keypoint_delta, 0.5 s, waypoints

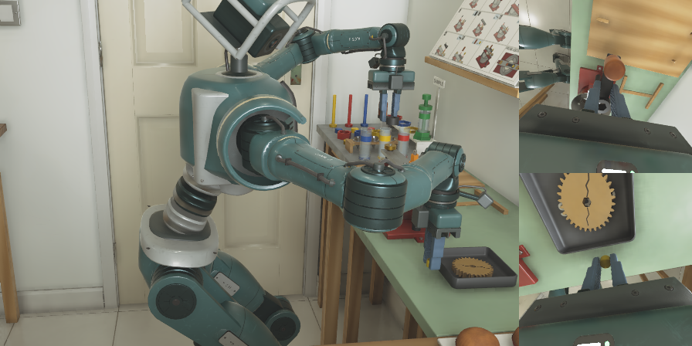R 348 542 1049, 0 100 1, 12 0 -99, 18. L 345 370 1527, 1 100 -6, 99 0 14, 19. Base. Camera 579, 0 33 94, 100 -1 0

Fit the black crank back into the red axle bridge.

R515387505502499483498499518 L504491378485499486521500491 B500500500
